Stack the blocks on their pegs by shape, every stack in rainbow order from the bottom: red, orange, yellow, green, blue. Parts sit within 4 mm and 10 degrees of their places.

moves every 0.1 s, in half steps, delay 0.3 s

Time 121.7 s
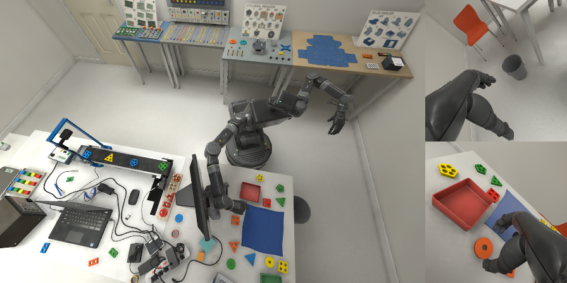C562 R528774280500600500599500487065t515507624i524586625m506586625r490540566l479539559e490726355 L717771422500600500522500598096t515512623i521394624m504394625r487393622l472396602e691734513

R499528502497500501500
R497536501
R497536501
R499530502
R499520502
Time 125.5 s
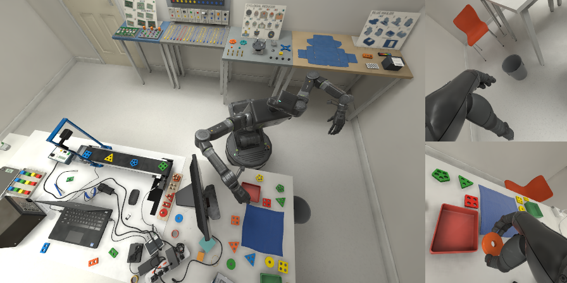C562 R534759294500600500571500430045t514517624i524577625m506577625r490543556l478542550e474719374 L717771422500600500522500598096t515512623i521394624m504394625r487393622l472396602e691734513

hold
hold
B499500500
B492500496
Rt502515498 B479499488
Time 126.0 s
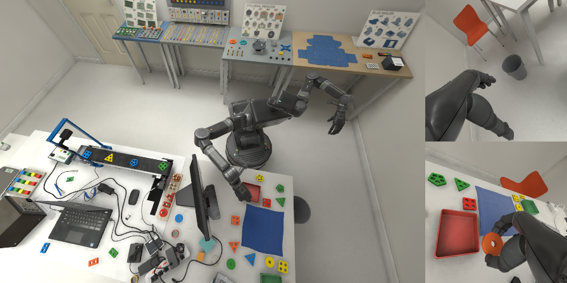C562 R535757295500600500568500427045t514517624i524577625m506577625r490543556l478542550e474719375 L717771422500600500522500598096t515512623i521394624m504394625r487393622l472396602e691734513

B464499479
B452499473
R497494507498502499500 B444499469
B442499467
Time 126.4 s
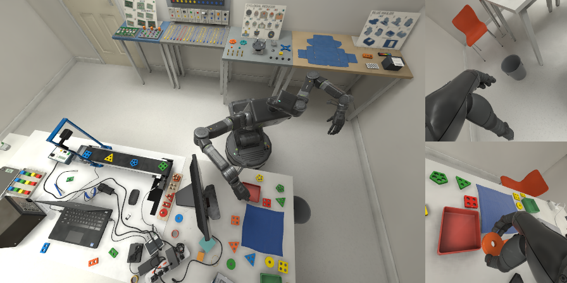C562 R530758301499600500567501426045t515517624i524577625m506577625r490543556l478542550e469719387 L715771423500600500524500597096t515512623i521394624m504394625r487393622l472396602e690734518

B444499468
B449500471
B459500477
B471499483
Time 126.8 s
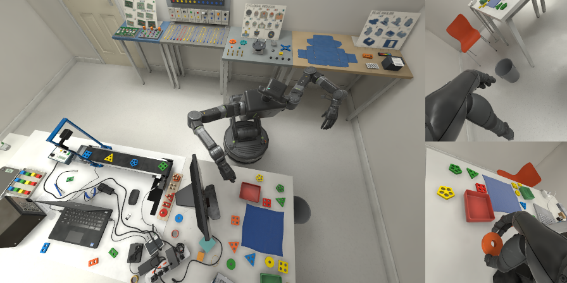C562 R508757336500600499558500418045t515516624i524577625m506577625r490543556l478542550e457719422 L705771438500600499534500594096t515512623i521394624m504394625r487393622l472396602e691734531

B486499491
B497493490
B500481476
B499468459
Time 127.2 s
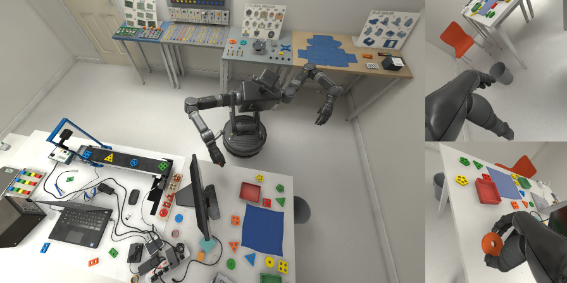C562 R499756353500600499554499416045t515516624i524577625m506577625r490543556l478542550e453719442 L701771445500600499539501592096t515512623i521394624m504394625r487393622l472396602e692734538

B498461449
B497462451
B498471463
B500486482
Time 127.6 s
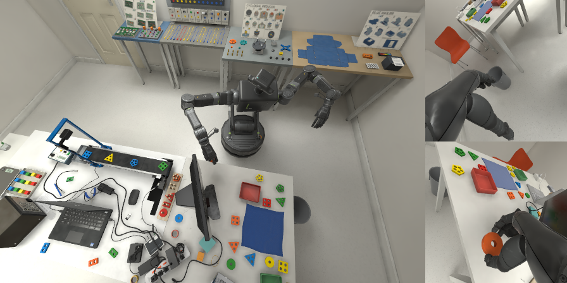C562 R478757359499600500546500411045t515516624i524577625m506577625r490543556l478542550e436719456 L686771434500600500547501588096t515512623i521394624m504394625r487393622l472396602e683734527

B505496496
B515498502
B527494501
B538490500
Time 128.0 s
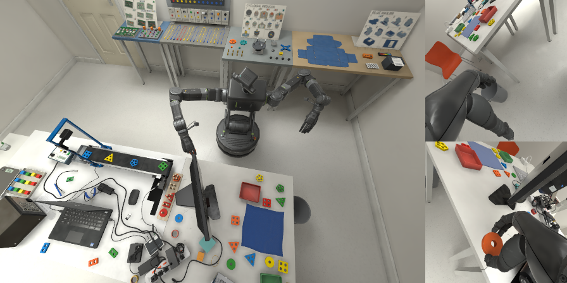C562 R454757370500600499538499407045t515516624i524577625m506577625r490543556l478542550e425719465 L668770425501600499554500584096t515512623i521394624m504394625r487393622l472396602e677734519

B547487500
B554485501
B559484501
R500498500 B562483501
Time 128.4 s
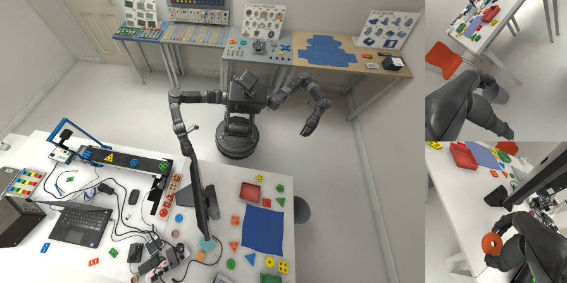C562 R450757358500600499538499408045t515516624i524577625m506577625r490543556l478542550e419719451 L665771413500600499554501584096t515512623i521394624m504394625r487393622l472396602e671734505

B564483501
B563483501
B559484501
B553485501
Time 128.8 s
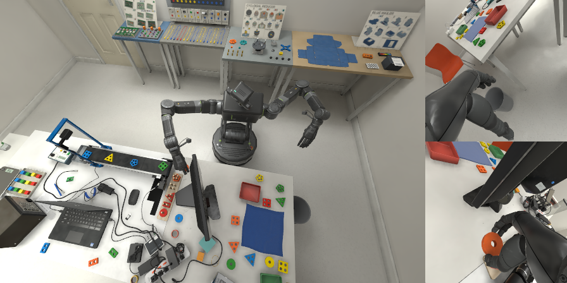C562 R440757333500600499538499408045t515516624i524577625m506577625r490543556l478542550e409719425 L655771389500600499554501584096t515512623i521394624m504394625r487393622l472396602e660734480

B544488501
B534491500
B523494500
Rt500516498m500492498 B512496500
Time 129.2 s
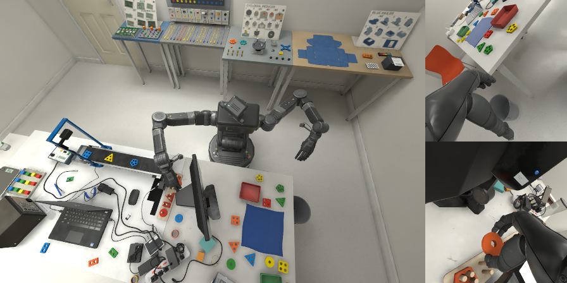C562 R430757308500600500539500408045t515516624i524577625m506577625r490543556l478542550e399719403 L645771365500600500554500584096t515512623i521394624m504394625r487393622l472396602e651734459

hold
hold
hold
hold
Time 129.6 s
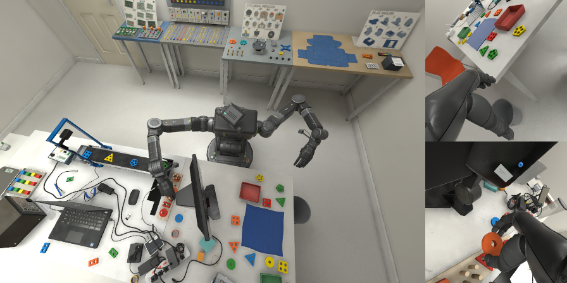C562 R427757300500600500539500408045t515516624i524577625m506577625r490543556l478542550e397719397 L641771357500600500554500584096t515512623i521394624m504394625r487393622l472396602e648734453

hold
hold
hold
R498498499
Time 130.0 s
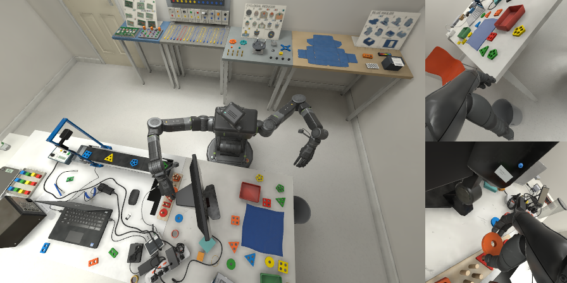C562 R427757301500600500539500408045t515517624i524577625m506577625r490543556l478542550e397719397 L641771358500600500554500584096t515512623i521394624m504394625r487393622l472396602e648734452

R489502485
R477508465
R464514448
R454520435
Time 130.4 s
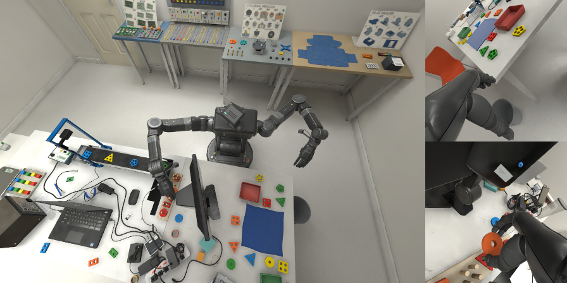C562 R427757300500600499539500408045t515517624i524577625m506577625r490543556l478542550e397719396 L641771358500600499554500584096t515512623i521394624m504394625r487393622l472396602e648734452

R450524430
R450524428500502500500
R456524436
R461522445
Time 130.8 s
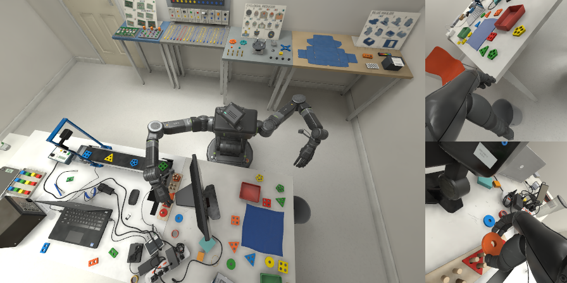C562 R418761288500600500539500408045t515517624i524577625m506577625r490543556l478542550e401718385 L641771358500600499554500584096t515512623i521394624m504394625r487393622l472396602e648734452

R470518456
R479512471
R488506487
hold
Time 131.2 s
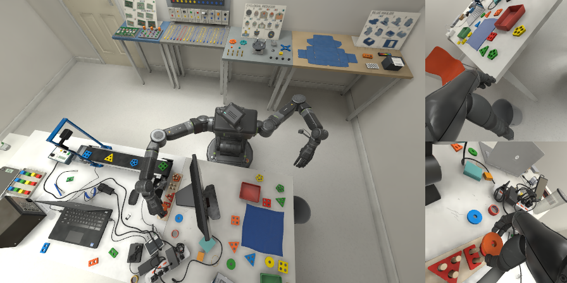C562 R409767275500600500538500408045t515517624i524577625m506577625r490543556l478542550e408721371 L641771358500600500554500584096t515512623i521394624m504394625r487393622l472396602e648734453

hold
hold
hold
R499500502t502516497
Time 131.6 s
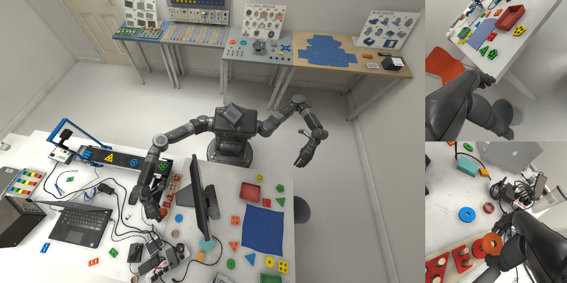C562 R407768272500600500538500408045t515517624i524577625m506577625r490543556l478542550e409722369 L641771358500600499554500584096t515512623i521394624m504394625r487393622l472396602e648734453

R499504502
R499506502
R499508502
R501508503
R501508503
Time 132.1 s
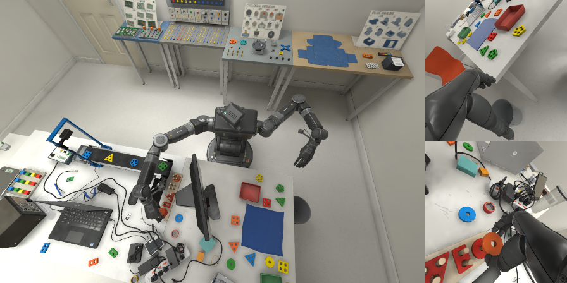C562 R407769272500600500538500407045t515517624i524577625m506577625r490543556l478542550e409722369 L641771358500600500554500584096t515512623i521394624m504394625r487393622l472396602e648734453

R500508500
R500508500
R501508503
R499508502
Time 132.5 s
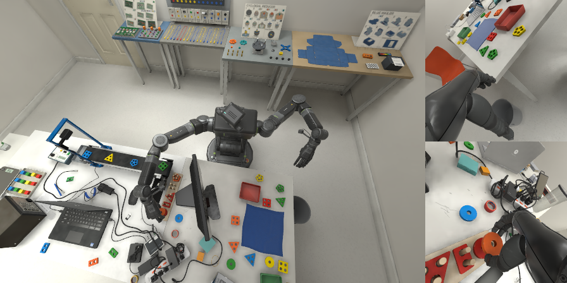C562 R407771272500600500538500407045t515517624i524577625m506577625r490543556l478542550e408723369 L641771358500600500554500584096t515512623i521394624m504394625r487393622l472396602e648734453

R499508502
R502508501
R501508503
R499508502
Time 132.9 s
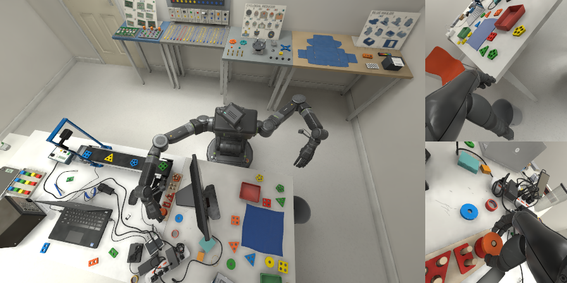C562 R407774272500600500538500407045t515517624i524577625m506577625r490543556l478542550e408724369 L641771358500600500554500584096t515512623i521394624m504394625r487393622l472396602e648734453

R499508502
R502508501
R501508503
R499508502
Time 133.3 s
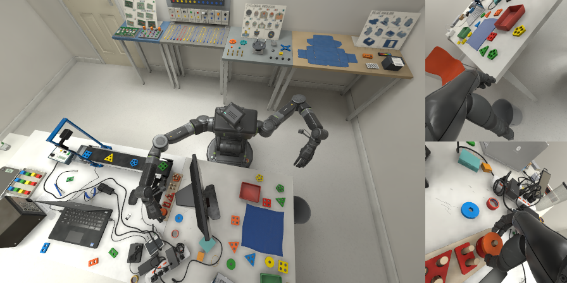C562 R407776272500600500538500407045t515517624i524577625m506577625r490543556l478542550e408725369 L641771358500600500554500584096t515512623i521394624m504394625r487393622l472396602e648734453

R499508502
R502508501
R501508503
R499504502
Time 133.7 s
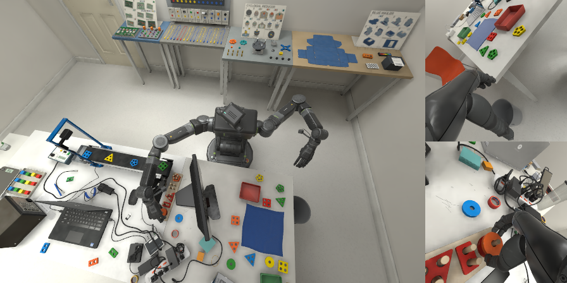C562 R407778272500600500538500407045t515517624i524577625m506577625r490543556l478542550e408726369 L641771358500600500554500584096t515512623i521394624m504394625r487393622l472396602e648734453

hold
hold
hold
Rt500508499i499497500m500496499
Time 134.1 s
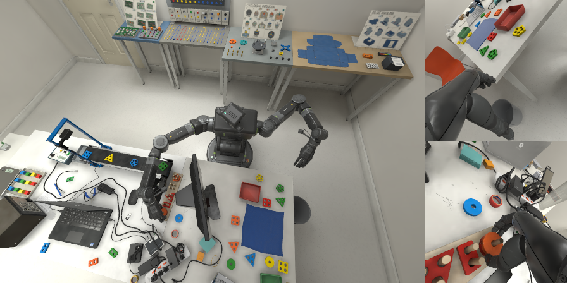C562 R407780272500600500538500407045t515517624i524577625m506577625r490543556l478542550e408727369 L641771358500600500554500584096t515512623i521394624m504394625r487393622l472396602e648734453

Rt499500500i500499500m500499500
Rt500499500i500501500m500501500
Rt500499500i500502500m500502500
Rt500499500i500503500m500502500
Rt500498500i500503500m500503500
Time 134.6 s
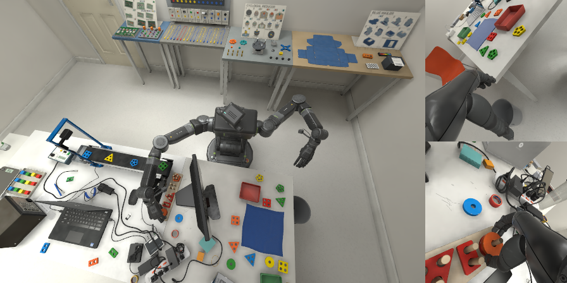C562 R407780272500600500538500407047t515515624i524577625m506578625r490543556l478542550e408727369 L641771358500600500554500584096t515512623i521394624m504394625r487393622l472396602e648734453

Rt500497500m500503500
Rm500502500r500500503l500499501
Rr500498506l501498505
Rr500499504l501499504
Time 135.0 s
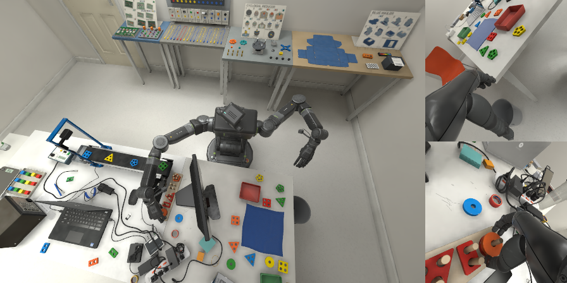C562 R407780272500600500538500407052t515513624i524581625m506581626r490543556l478542550e408727369 L641771358500600500554500584096t515512623i521394624m504394625r487393622l472396602e648734453

Rr500498505l501499506
Rr500499504
Rr500498503l500499504
Rr500500502
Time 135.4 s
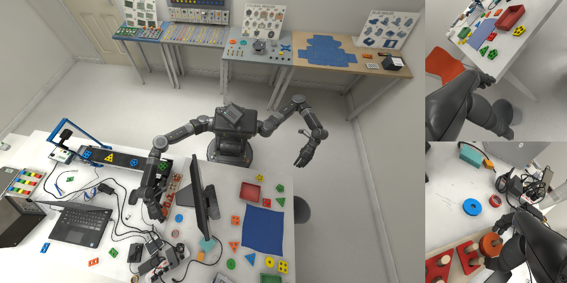C562 R407780272500600500538500407055t515512624i524581625m506582625r490542561l479540555e408727369 L641771358500600500554500584096t515512623i521394624m504394625r487393622l472396602e648734453

R501490503r500500502
R501478503
R501458503
R500434504
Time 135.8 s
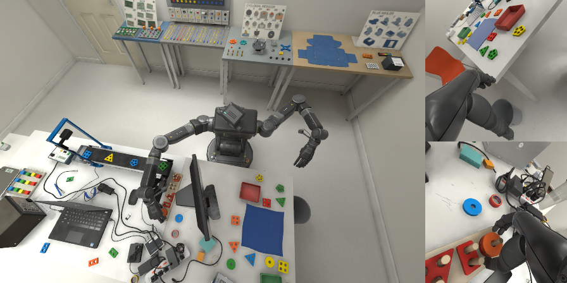C562 R407780272500600500538500407055t515511624i524581625m506582625r490540565l478539559e408727369 L641771358500600500554500584096t515512623i521394624m504394625r487393622l472396602e648734453

R508428524500504500500
R518442558500512500500
R526458585500520500500
R528464594500524500500e457486601
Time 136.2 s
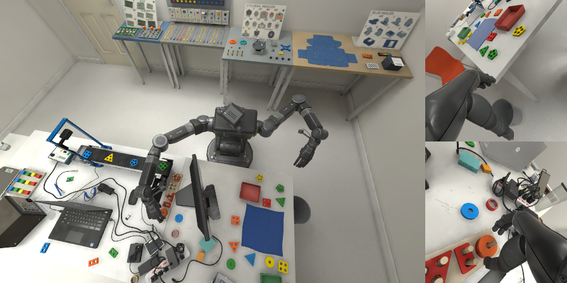C562 R407770272500600500538500407055t515511624i524581625m506582625r490540566l478539560e407721372 L641771358500600500554500584096t515512623i521394624m504394625r487393622l472396602e648734453

R528468590500524500500
R526474583501522498500
R523480569501516498500
R517486551503510499500
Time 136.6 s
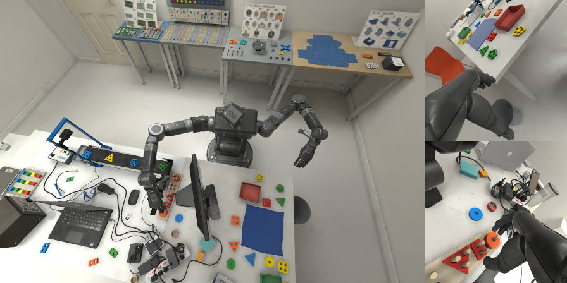C562 R413761290499600499523499403055t515511624i524581625m506582625r490540566l478539560e398717393 L641771358500600499554500584096t515512623i521394624m504394625r487393622l472396602e648734453

R511492534502506501500
hold
R500498504
hold
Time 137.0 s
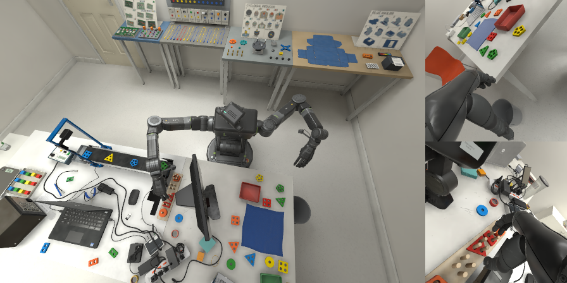C562 R417757303500600499513499401055t515511624i524581625m506582625r490540566l478539560e395719403 L641771358500600499554500584096t515512623i521394624m504394625r487393622l472396602e648734452

hold
B498501499
B493506498
B485512495
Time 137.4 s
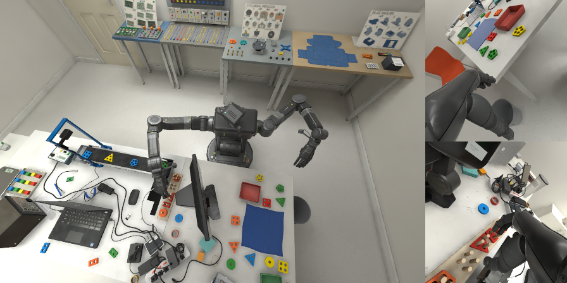C562 R417757304500600499512499401055t515511624i524581625m506582625r490540566l478539560e395720403 L641771358500600499554500584096t515512623i521394624m504394625r487393622l472396602e648734453

R505492504500500500500 B477519492
R507492505 B470525490
B464531488
B459535486
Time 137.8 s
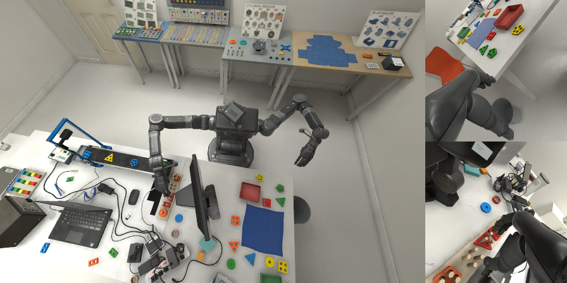C562 R420757310500600500511500401055t515511624i524581625m506582625r490540566l478539560e400720410 L645771361500600500555500584096t515512623i521394624m504394625r487393622l472396602e654734456

B454538485
B450542483
B448544482
B448545482
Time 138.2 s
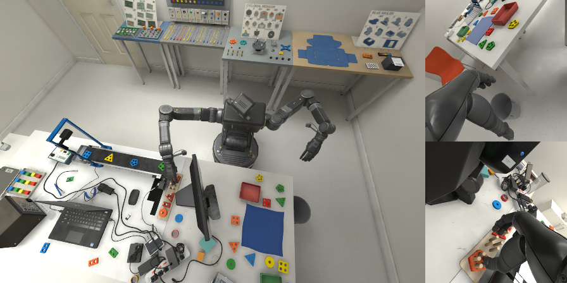C562 R433757330500600500507500400055t515511624i524581625m506582625r490540566l478539560e416719431 L659771372500600500558500581096t515512623i521394624m504394625r487393622l472396602e672734466

B447544483
B449543483
B452541483
B455538484
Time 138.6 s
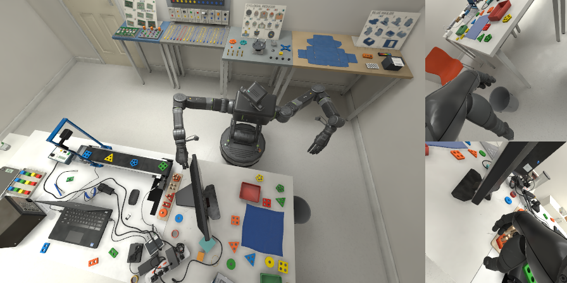C562 R450757355500600500501500400055t515511624i524581625m506582625r490540566l478539560e438719456 L678771385500600500562500578096t515512623i521394624m504394625r487393622l472396602e695734478

B459534486
B466528489
B473523491
B480517493
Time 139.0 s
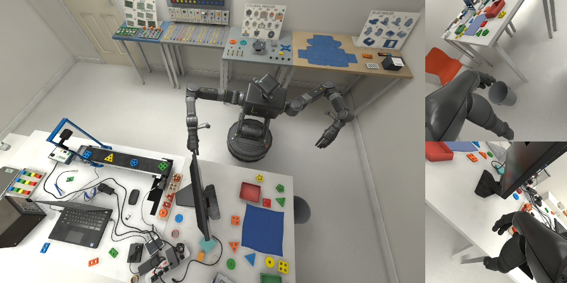C562 R467756379500600500496500400055t515511624i524581625m506582625r490540566l478539560e458719478 L697771397500600499566501575096t515512623i521394624m504394625r487393622l472396602e716734488

B487510496
B495504499
B504503503
B513507507
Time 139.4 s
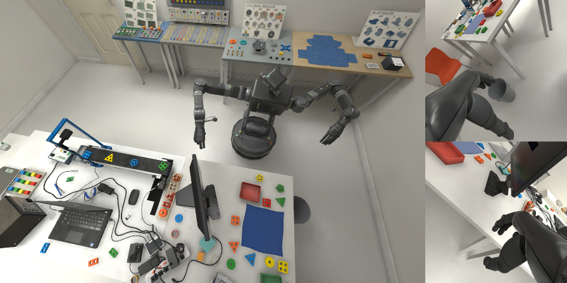C562 R473757387500600500494500400055t515511624i524581625m506582625r490540566l478539560e468719488 L703771400500600499568501574096t515512623i521394624m504394625r487393622l472396602e726734492

B522513513
B529519518
B537524523
B544527527
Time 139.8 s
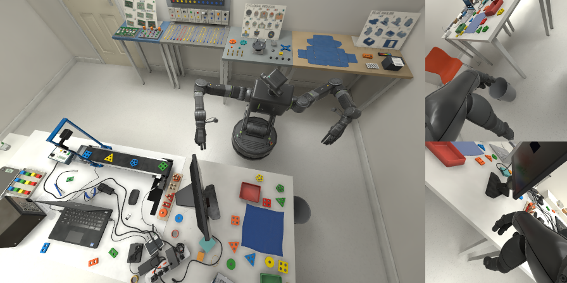C562 R476757379500600499496499400055t515511624i524581625m506582625r490540566l478539560e470719479 L705770397500600499566500575096t515512623i521394624m504394625r487393622l472396602e728734489

B550531531
B553534534
B555535535
B557536536
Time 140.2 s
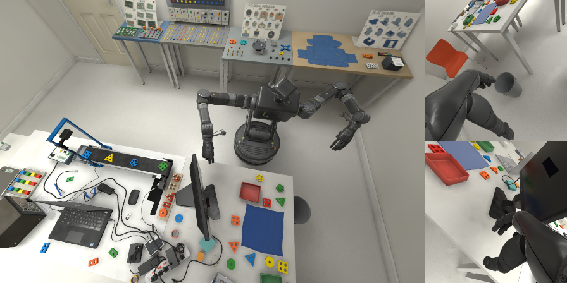C562 R492757348500600499504499400055t515511624i524581625m506582625r490540566l478539560e477719448 L719771384500600499560501580096t515512623i521394624m504394625r487393622l472396602e734734478

B558537536
B557536536
B553534534
B549531531
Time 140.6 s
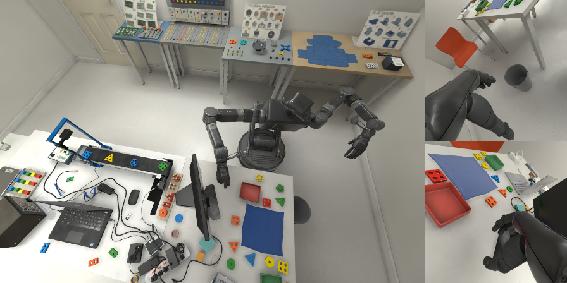C562 R516757308500600500515500401055t515511624i524581625m506582625r490540566l478539560e491719406 L738771369500600499551500586096t515512623i521394624m504394625r487393622l472396602e743734463

B545528528
B538524524
B532520520
B524515515
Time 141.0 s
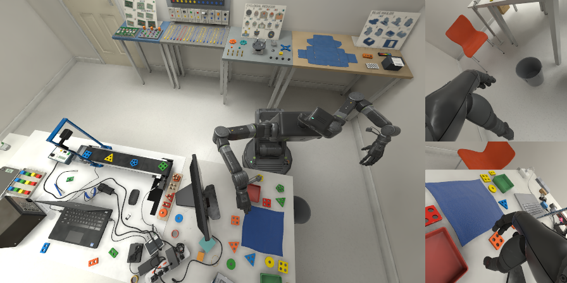C562 R542757275500600500524500403055t515511624i524581625m506582625r490540566l478539560e507719371 L757771357500600500543500590096t515512623i521394624m504394625r487393622l472396602e752734452

B514509509
B506503503
hold
hold
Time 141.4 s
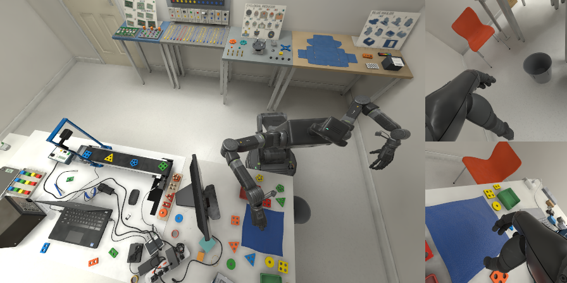C562 R556757260500600500529500404055t515511624i524581625m506582625r490540566l478539560e516719354 L767771351500600500538500592096t515512623i521394624m504394625r487393622l472396602e757734446

hold
hold
hold
hold
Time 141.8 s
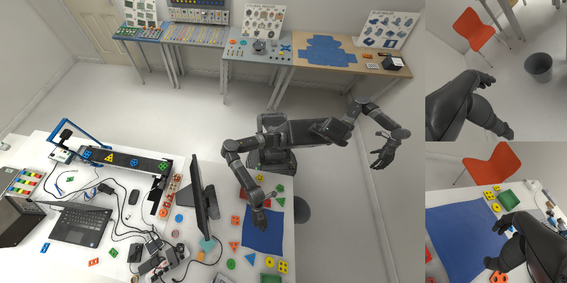C562 R555757260500600500529500404055t515511624i524581625m506582625r490540566l478539560e516719354 L766771352500600499538500592096t515512623i521394624m504394625r487393622l472396602e757734446

hold
R484504485500502500500t500495500i499506500m500505500
R466512466500506500500
R447520448500510500500
R435524435500514500500i500501500
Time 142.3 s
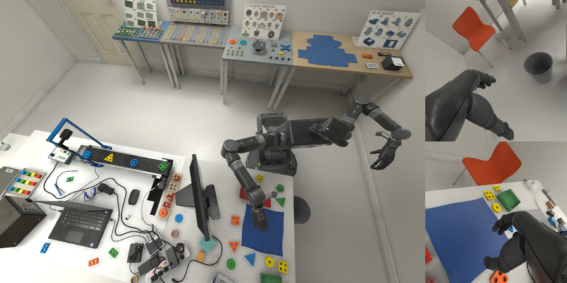C562 R555757260500600500529500404055t515511624i524581625m506582625r490540566l478539560e517719353 L766771351500600499538500592096t515512623i521394624m504394625r487393622l472396602e757734446

R432528431500518500500
R432530431498518499500
R432532431497518501500
R431532433499518502500
